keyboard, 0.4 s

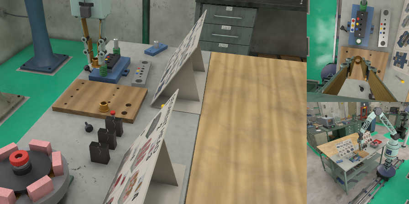R -209 511 1061, 0 100 -2, 97 0 -23, 28. Base. Camera 1515, 1 56 83, 100 -2 0

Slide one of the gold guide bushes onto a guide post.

> d18 r26 w90 x10
